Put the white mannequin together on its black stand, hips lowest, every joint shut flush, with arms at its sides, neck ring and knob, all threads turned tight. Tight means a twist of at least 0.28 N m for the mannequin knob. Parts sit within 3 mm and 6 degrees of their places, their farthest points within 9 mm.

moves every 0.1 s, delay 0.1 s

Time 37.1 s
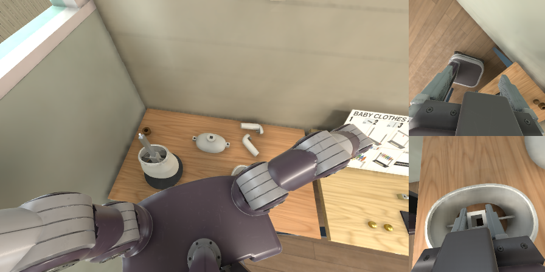C560 R546716303434574510514500599035e604608306 L388654223497600498459500591094e423538239

hold
R500490500
R499479500
R495470503500498501500
R489463507501494504500
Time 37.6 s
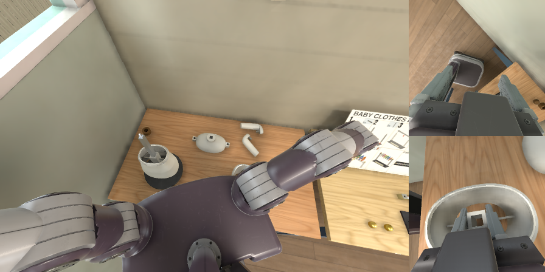C560 R545708303433574509513499599035e603600307 L387654223497600498459500591094e423538239

R478457514502488508500
R468454519503482511500
R462453520502477514500
R460452519501475515500
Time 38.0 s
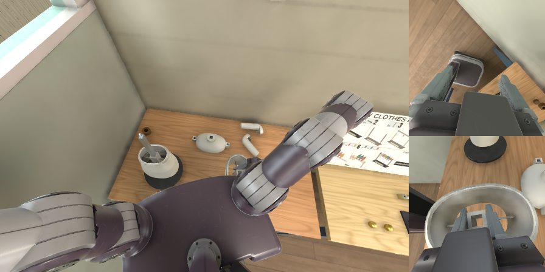C560 R531687311422562489483496598035e588585325 L388654223497600498459500591094e423538239

R460451517500473514500
R461451515499472512500
R462451512498471509500
R463451509498470505500
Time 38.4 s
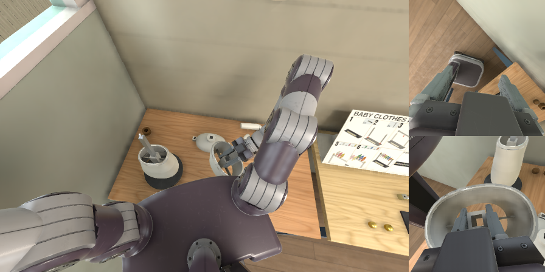C560 R514666317427551454444494582035e559570338 L388654223497600498459500591094e423538239

R463451507499470502500
R464451505500471499500
R465451502503472497500
R465451501505473497500
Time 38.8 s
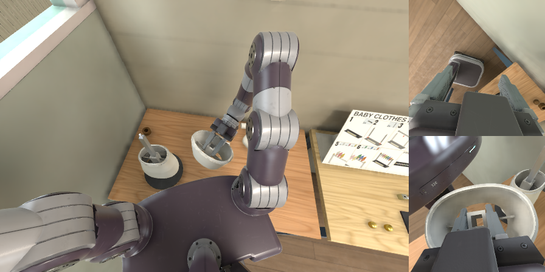C560 R501647319451554431417495555035e532554330 L388654223497600498459501591094e424538239

R465452500507475496500
R466453500509477494500
R468455499511479494500
R472459498511483496500
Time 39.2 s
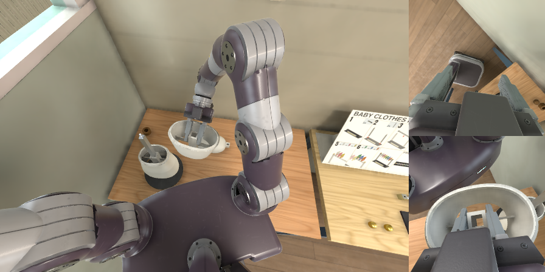C560 R486627319483567427402498521035e518544314 L388654223497600498459500591094e424538239

R479469498509488498500
R487479499506493498500
R494489500503497499500
R499496500
